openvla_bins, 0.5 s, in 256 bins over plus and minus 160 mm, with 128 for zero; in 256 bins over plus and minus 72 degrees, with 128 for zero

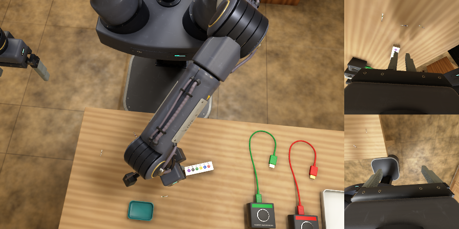R -374 -102 721, 0 35 94, -99 -9 4, 110. L 16 136 800, 31 21 93, -41 -85 33, 20. Camera 1672, 0 -35 -94

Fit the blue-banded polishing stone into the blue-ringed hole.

128 128 128 128 128 128 255 99 131 133 132 174 170 47
